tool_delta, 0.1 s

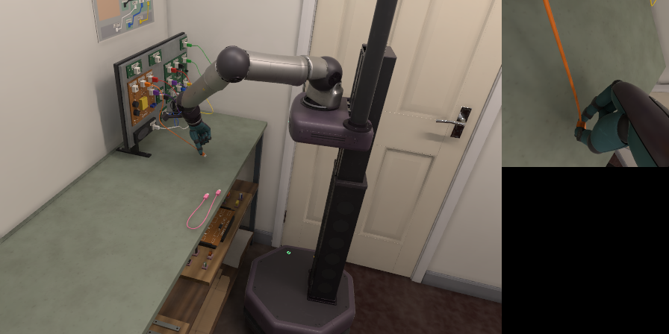R -154 768 1319, 27 90 -34, 5 34 94, 0, tips 15 37 124, 17 56 126, 6 44 64, -10 42 57, -22 41 51. Base. Camera 1667, 4 53 85, 100 -7 0

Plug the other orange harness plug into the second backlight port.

R489485480506501508500t504526489i505475488m500500500r500501499l500500500
